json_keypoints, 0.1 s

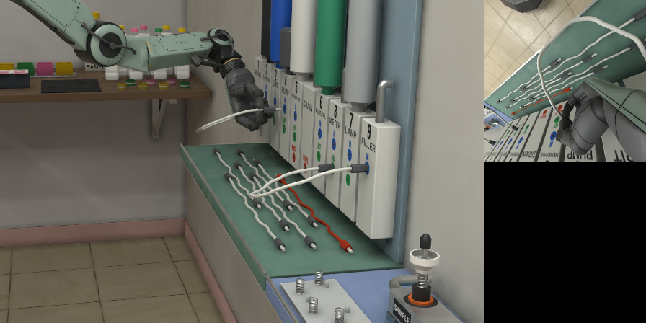R 739 47 159, 29 -96 -4, 12 8 -99, 0, tips 23 40 129, 26 60 130, 8 53 79, -14 50 70. Camera 163 -1747 552, 27 93 -26, 96 -28 2
{"arm": {"points": [704.9, 161.7, 163.6, 738.0, 46.0, 168.6, 740.4, 47.6, 148.8], "thumb": [22.7, 39.6, 129.0], "index": [26.3, 59.9, 130.3], "middle": [8.2, 53.0, 78.9], "ring": [-13.6, 50.1, 70.3]}}

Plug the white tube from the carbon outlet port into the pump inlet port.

{"arm": {"points": [711.3, 160.4, 163.7, 748.1, 45.8, 168.5, 750.3, 47.4, 148.7], "thumb": [22.7, 43.5, 127.7], "index": [26.6, 55.6, 127.1], "middle": [8.2, 53.0, 79.4], "ring": [-13.6, 50.2, 70.2]}}
